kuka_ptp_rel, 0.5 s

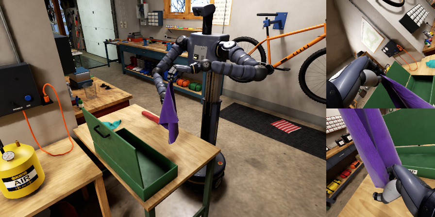R joints 45 17 -83 76 33 -15 85, 527 125 203, -15 78 -61, 99 16 -4, 44, tips 15 16 125, 21 75 125, 4 75 125, -12 76 122, -27 77 109. L joints 62 62 -61 116 56 -24 17, 590 150 532, 56 -35 -75, -51 57 -64, 0, tips 15 -43 124, 22 -52 126, 3 -48 125, -13 -47 122, -28 -49 110. Torso joints 936. Base. Camera 1371 953 926, -59 -66 -46, -74 68 -2

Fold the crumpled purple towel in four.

R: PTP_REL {A1 0.68, A2 -0.36, A3 -1.44, A4 -1.35, A5 1.34, A6 1.58, A7 -0.60}
R: GRIP(39.0)
R: SET_thumb({thumb_x 0.0, thumb_y 1.4, thumb_z -0.3})
R: SET_index({index_x -0.1, index_y -0.8, index_z -0.2})
R: SET_middle({middle_x 0.0, middle_y -1.4, middle_z -0.1})
R: SET_ring({ring_x 0.0, ring_y -0.7, ring_z 0.1})
R: SET_little({little_x 0.0, little_y -0.3, little_z 0.0})
